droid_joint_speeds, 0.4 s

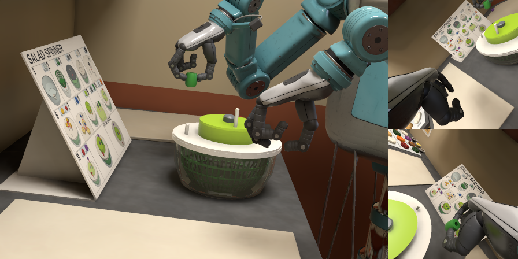R joints 23 33 -3 133 18 -115 39, 419 -333 206, 1 -2 -100, 91 -41 2, 11, tips 18 28 107, 18 64 108, 7 44 63. L joints 61 13 -43 74 56 -76 -16, 572 47 175, 0 0 -100, -57 82 0, 10, tips 18 -29 107, 18 -65 108, 7 -44 74. Torso joints 427. Base. Camera 1218 541 402, -67 -70 -25, -74 66 11

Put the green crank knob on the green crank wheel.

[0.92, 0.29, -1.35, -0.05, 0.50, -0.01, 1.07, 1.00, 0.000, 0.000, 0.000, 0.000, 0.000, 0.000, 0.000, 0.000, 0.000, 0.00, 0.00, 0.00, 0.00, 0.00, 0.00, 0.00, 0.90, 0.000, 0.000, 0.000, 0.000, 0.000, 0.000, 0.000, 0.000, 0.000, 0.000, 0.000, 0.000, 0.000]
